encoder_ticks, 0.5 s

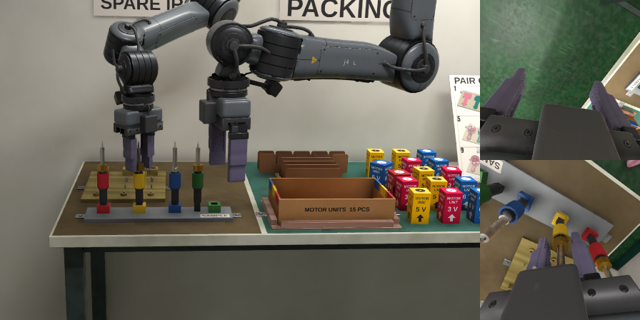R joints 34 10 -45 60 -72 -59 -10, 468 -89 119, 0 0 -100, 90 44 0, 32. L joints -7 -5 8 110 -18 -102 9, 383 253 205, 0 0 -100, 0 -100 0, 94. Torso joints 648. Base. Camera 736 1310 528, -32 -91 -27, -94 33 3
2430,2162,1531,2728,1233,1381,1932,32,1964,1994,2137,3294,1846,886,2150,94,648,0,0,2048

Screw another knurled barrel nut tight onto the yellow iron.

2537,2205,1305,2738,1244,1557,1387,32,1964,1994,2137,3294,1846,886,2150,94,648,0,0,2048
